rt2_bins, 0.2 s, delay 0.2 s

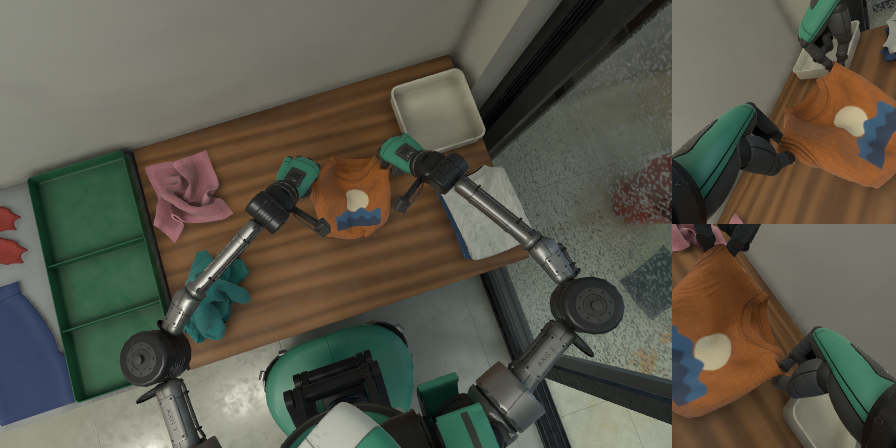R 594 -289 142, 4 2 -100, 90 43 4, 0, tips 15 36 126, 16 52 126, 6 45 63, -10 43 56, -22 42 51. L 603 -101 172, 5 -6 -100, -72 69 -8, 0, tips 15 -36 125, 17 -51 125, 7 -45 63, -10 -43 56, -22 -42 51. Base. Camera 341 -74 1164, 16 -5 -99, -32 -95 0

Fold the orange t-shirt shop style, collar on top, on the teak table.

0 130 128 135 129 126 130 255 128 128 128 128 128 128 128 128 128 128 128 128 128 128 128 127 129 130 128 128 128 254 128 128 128 128 128 128 128 128 128 128 128 128 128 128 128 128 128 128
